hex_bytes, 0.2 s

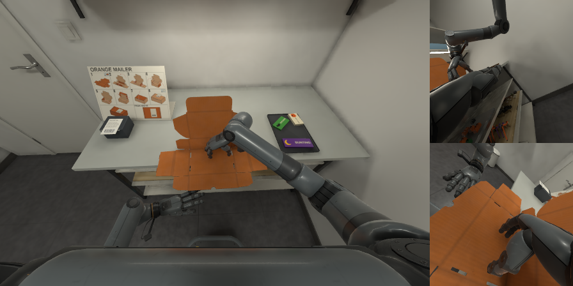R 23 582 385, 16 99 6, -99 15 5, 71, tips 17 3 124, 28 92 125, 6 91 125, -16 88 121. L -120 718 176, 55 81 19, -76 58 -28, 28, tips 57 -103 74, 33 -143 96, 6 -153 101, -22 -144 97. Base. Head 0 52. Camera 1443, 0 79 62, 100 0 0

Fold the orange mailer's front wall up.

80F82A8EB7EE8067FF5278018128007FD7EA8008007F4800800800800800800800800800800B4F800800800800800800800800800800800800800800800800800
